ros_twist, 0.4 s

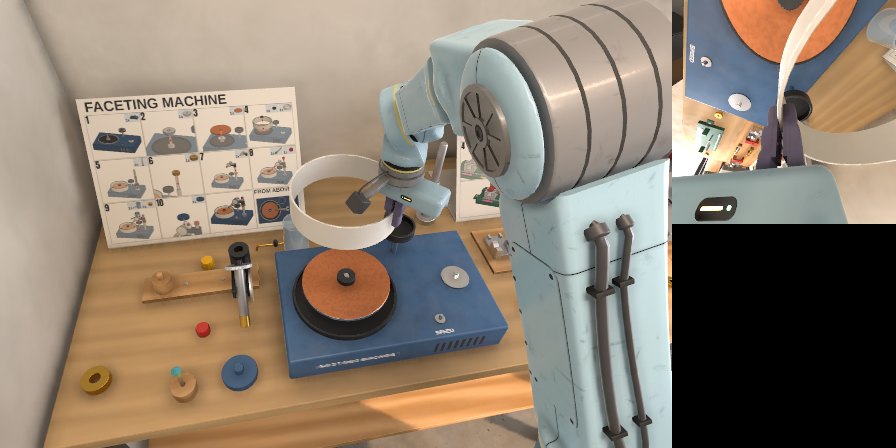R 135 -444 203, 1 0 -100, 70 -72 0, 3. Base. Camera 344 29 690, -16 -69 -71, -98 19 4

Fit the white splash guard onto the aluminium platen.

twist: {linear: {x: -0.013, y: 0.117, z: -0.011}, angular: {x: -0.01, y: -0.01, z: 0.91}}
gripper: {position: 0.000}
cmd_vel: {linear: {x: 0.000, y: 0.000}, angular: {z: 0.000}}
